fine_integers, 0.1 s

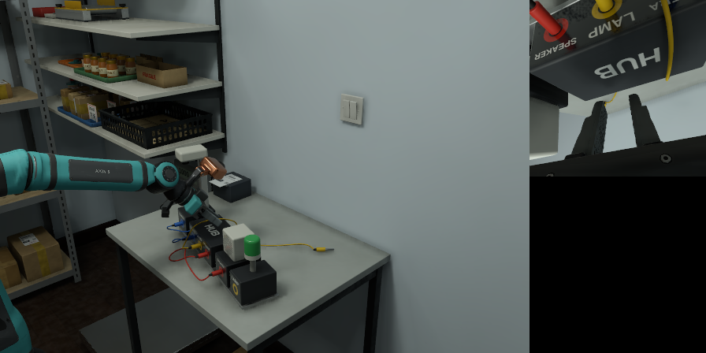R 635 -163 134, 57 -38 -73, 56 83 0, 27. Base. Camera -305 -1092 816, 73 57 -38, 61 -79 -2
63506,-16284,13376,7048,23013,-2739,2732,0,0,0

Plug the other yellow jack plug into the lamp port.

69253,-21009,13302,8261,22371,-3376,2732,9,-5,0
